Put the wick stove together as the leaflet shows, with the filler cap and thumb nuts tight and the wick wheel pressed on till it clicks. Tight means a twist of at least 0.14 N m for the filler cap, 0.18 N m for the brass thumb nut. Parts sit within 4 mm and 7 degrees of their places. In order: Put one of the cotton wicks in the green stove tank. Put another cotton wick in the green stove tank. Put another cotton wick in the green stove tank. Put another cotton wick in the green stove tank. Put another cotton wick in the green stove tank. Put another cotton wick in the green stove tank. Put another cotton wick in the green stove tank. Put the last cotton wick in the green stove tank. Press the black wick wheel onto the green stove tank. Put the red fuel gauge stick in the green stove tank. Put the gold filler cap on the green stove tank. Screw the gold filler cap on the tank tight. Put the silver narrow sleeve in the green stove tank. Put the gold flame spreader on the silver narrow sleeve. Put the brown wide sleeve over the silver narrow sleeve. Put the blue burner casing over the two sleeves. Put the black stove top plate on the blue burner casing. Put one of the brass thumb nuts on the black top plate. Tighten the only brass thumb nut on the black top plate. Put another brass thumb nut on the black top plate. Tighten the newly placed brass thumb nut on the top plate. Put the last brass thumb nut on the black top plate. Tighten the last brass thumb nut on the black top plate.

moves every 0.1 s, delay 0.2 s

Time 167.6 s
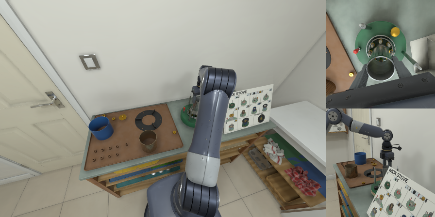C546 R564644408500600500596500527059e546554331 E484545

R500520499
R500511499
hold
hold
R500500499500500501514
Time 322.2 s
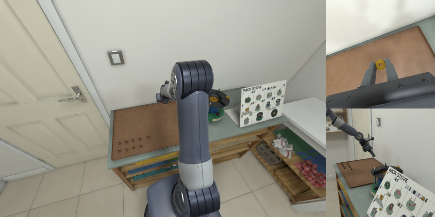C546 R506644413488582556598501519025e523541317 E484545

R552485493500501500500
R552485493500502500500
R552485493
R552486494500501499500
R552486494
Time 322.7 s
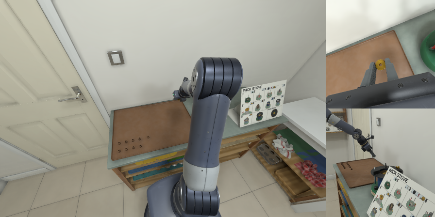C546 R535636410490582556599501517025e535537310 E484545

R551487493500502500500
R553487493
R553488494
R553489494500501500500
R551492493
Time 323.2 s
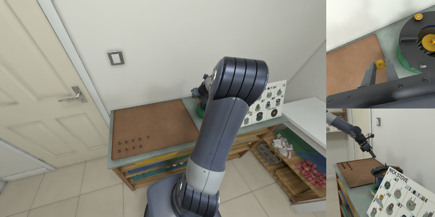C546 R560629407491582557599500515025e542536306 E484545

R547496494500501499500
R536504495
R522510497
R510508499501501500500
hold
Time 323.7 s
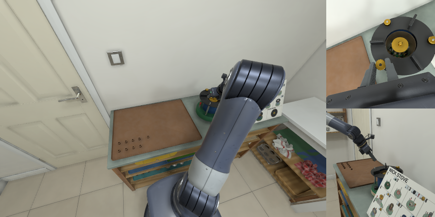C546 R584628404492582556599500514025e552538307 E484545

hold
R500499499
R500501499
R501512499499500500500
R501522499
R501519500499500500500
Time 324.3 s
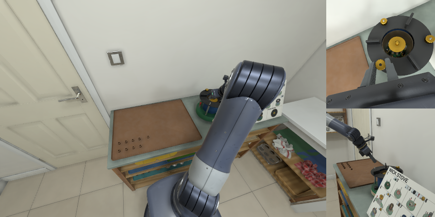C546 R586630404492582557599500514025e554539308 E484545

R500510499
R500506499
R499507499
R499508499
R500508499
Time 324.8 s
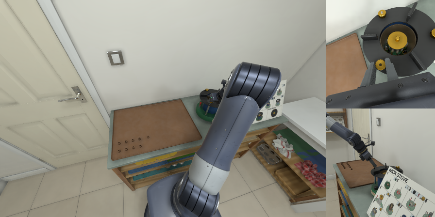C546 R586639404492583556599500514025e556542312 E484545

R500505500
R500501500
hold
hold
R500501500500500500515
R500501500500500500511
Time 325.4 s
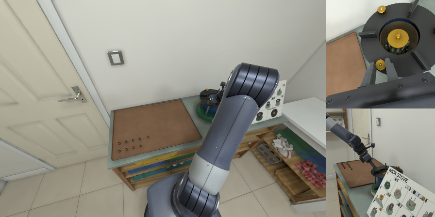C546 R586641404492583556599500514025e557543313 E484545

hold
R500498499
R500498499497500499500
R500498499490500499500
R500499499485500498500
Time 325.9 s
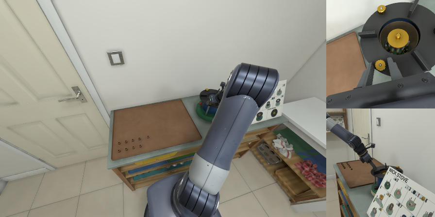C546 R586642404492583556599500514036e557543313 E484545

R501499498484500497500
R501499498484500498500
R500499499484500498500
R500500499484500497500
R500501499484500497500
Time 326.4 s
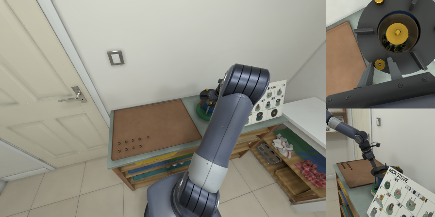C546 R586641404495594534599500514036e556545318 E484545

R500502499485500498500
R501501498485501498500
R500500498488488498500
R499500499494466499500
R500499499499452500500
